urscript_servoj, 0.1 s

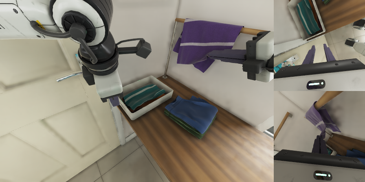R joints 119 89 -105 127 -119 35 -80, 551 -305 303, 91 29 -30, -10 -54 -83, 2. L joints 116 27 -89 118 -84 95 20, 407 80 211, 34 6 -94, -88 -33 -34, 38. Torso joints 273. Base. Head 0 42. Camera 154 0 468, 74 0 -67, 0 -100 0
servoj([2.0698, 1.5475, -1.8359, 2.2191, -2.0721, 0.6108, -1.3999]) # right
rq_move(251) # right
servoj([2.0162, 0.4746, -1.5456, 2.0535, -1.4601, 1.6504, 0.3498]) # left
rq_move(179) # left
set_torso([0.273])
set_base([0.000, 0.000, 0.0000])
set_head([0.0001, 0.7335])

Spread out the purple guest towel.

servoj([2.1017, 1.5331, -1.7808, 2.2149, -1.9754, 0.6598, -1.3082]) # right
rq_move(255) # right
set_head([-0.0022, 0.7327])
